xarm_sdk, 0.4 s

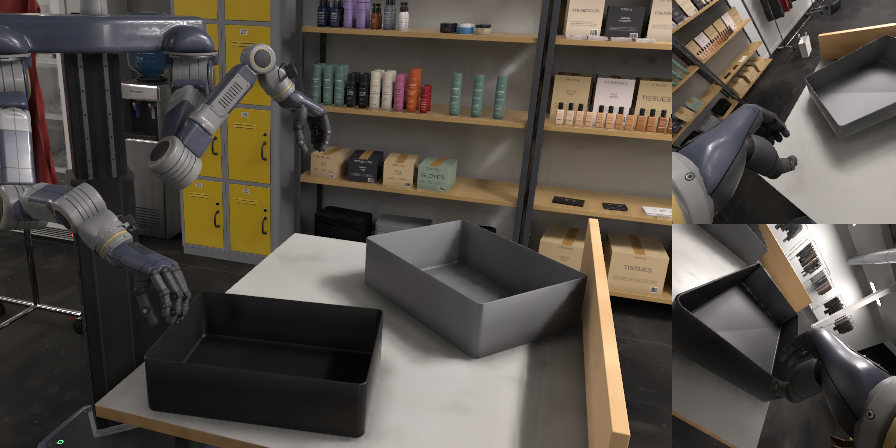R 687 -13 127, 36 4 -93, 58 78 26, 31, tips 15 24 124, 21 70 125, 4 70 125, -12 71 122, -28 72 109. L 326 428 312, 21 2 -98, 9 -100 0, 31, tips 15 -24 125, 21 -70 125, 4 -70 125, -12 -70 122, -28 -73 109. Camera 1714 -223 654, -84 43 -33, 45 89 3
right.set_servo_cartesian([687.2, -13.4, 127.1, 164.7, 14.6, 139.5])
right.set_gripper_position(271)
right.move_thumb(15.3, 24.3, 124.3)
right.move_index(20.9, 69.8, 125.1)
right.move_middle(4.0, 70.0, 125.2)
right.move_ring(-12.4, 70.7, 121.8)
right.move_little(-27.5, 72.3, 109.1)
left.set_servo_cartesian([326.3, 428.0, 312.2, -179.9, -12.4, 5.1])
left.set_gripper_position(277)
left.move_thumb(15.0, -23.6, 124.6)
left.move_index(20.9, -70.0, 125.2)
left.move_middle(4.1, -69.8, 124.9)
left.move_ring(-12.4, -70.3, 121.7)
left.move_little(-27.5, -72.9, 109.2)

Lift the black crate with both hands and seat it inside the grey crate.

right.set_servo_cartesian([688.8, -14.0, 89.4, 164.7, 14.6, 139.5])
right.set_gripper_position(270)
right.move_thumb(15.4, 24.0, 124.4)
right.move_index(21.0, 70.0, 125.1)
right.move_middle(4.1, 70.2, 126.0)
right.move_ring(-12.5, 70.0, 121.8)
right.move_little(-27.5, 72.2, 109.1)
left.set_gripper_position(278)
left.move_thumb(15.1, -23.6, 124.7)
left.move_index(20.9, -70.1, 125.2)
left.move_middle(4.1, -69.9, 124.9)
left.move_ring(-12.5, -70.2, 121.7)
left.move_little(-27.5, -72.9, 109.1)
